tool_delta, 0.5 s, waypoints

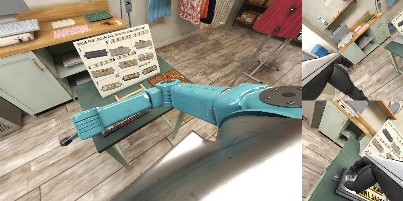R -222 478 234, -1 100 0, -37 0 93, 17, tips 15 28 124, 24 60 126, 7 61 125. L -550 99 59, 0 100 0, 61 0 -79, 96, tips 15 12 123, 21 -106 124, 4 -106 125. Base. Head -38 52. Camera 519, 0 79 62, 100 0 0

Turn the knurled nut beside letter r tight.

R500499500500499529485t503511497i499493498m499493497 L500500500 B500500500 E501500
